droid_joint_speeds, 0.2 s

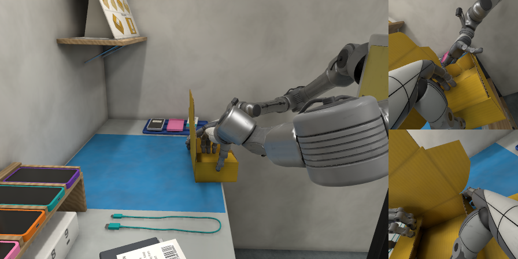R joints 5 57 -24 120 66 -29 69, 558 -229 906, 4 92 -40, 97 -12 -19, 104, tips 6 -39 115, 25 142 112, 6 143 113, -12 143 109. L joints 73 43 -93 114 38 -22 42, 554 -79 925, 7 -25 -97, -26 93 -26, 67, tips 12 -10 134, 25 -92 135, 6 -93 135, -12 -93 131. Torso joints 744. Base. Camera 633 731 1316, -1 -94 -34, -100 0 3

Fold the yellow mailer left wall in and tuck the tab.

[0.00, 0.00, 0.00, 0.00, 0.00, 0.00, 0.00, 0.00, 0.000, 0.000, 0.000, 0.000, 0.000, 0.000, 0.000, 0.000, 0.000, 0.000, 0.000, 0.000, 0.01, 0.01, -0.01, 0.00, 0.01, 0.01, 0.00, 0.36, 0.000, 0.000, 0.000, 0.000, 0.000, 0.000, 0.004, 0.006, 0.005, 0.000, 0.000, 0.000, 0.000, 0.000, 0.000, 0.00]
